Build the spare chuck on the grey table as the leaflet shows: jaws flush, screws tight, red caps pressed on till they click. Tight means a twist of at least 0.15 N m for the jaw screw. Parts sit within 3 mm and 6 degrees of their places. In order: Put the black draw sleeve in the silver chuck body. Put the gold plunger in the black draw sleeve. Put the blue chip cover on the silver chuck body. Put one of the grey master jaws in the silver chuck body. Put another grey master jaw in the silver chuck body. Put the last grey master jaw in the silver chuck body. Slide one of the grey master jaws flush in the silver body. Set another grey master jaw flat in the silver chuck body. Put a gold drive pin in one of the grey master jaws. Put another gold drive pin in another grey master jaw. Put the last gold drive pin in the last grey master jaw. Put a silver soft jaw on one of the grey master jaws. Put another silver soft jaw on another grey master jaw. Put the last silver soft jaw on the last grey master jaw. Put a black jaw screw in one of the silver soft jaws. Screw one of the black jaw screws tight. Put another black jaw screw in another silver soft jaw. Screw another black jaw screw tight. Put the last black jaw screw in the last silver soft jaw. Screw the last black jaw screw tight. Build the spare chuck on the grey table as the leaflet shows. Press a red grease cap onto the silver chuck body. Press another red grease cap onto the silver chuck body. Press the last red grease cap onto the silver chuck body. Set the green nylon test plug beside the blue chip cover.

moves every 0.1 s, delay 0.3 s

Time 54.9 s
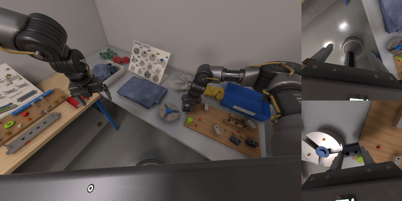C554 R563650349500600500600500501052e611557324 L434597325500600500596500527110e385497300

R500512500
R501513500
R500511500
R500509499
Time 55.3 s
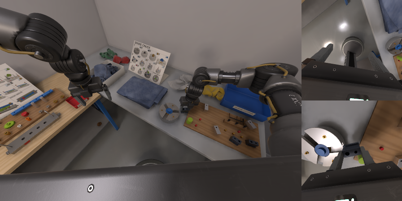C554 R561654348500600500600500504052e610560324 L434597325500600500596500527110e385497300

hold
R500501499
hold
hold
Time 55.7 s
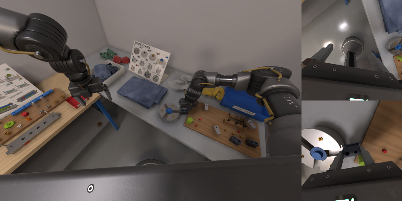C554 R561659348500600500600500504052e609563324 L434597325500600500596500527110e385497300

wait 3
R499498500
R496498501500499500500
R495498501
R496498500
R498498500
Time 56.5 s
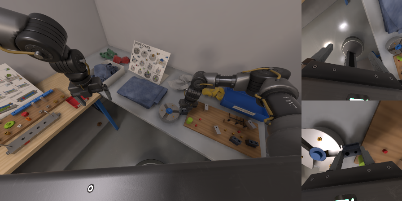C554 R561659349500600500600500504052e609563324 L434597325500600500596500527110e385497300

R499499501
hold
R500499501
R499499501500501500500
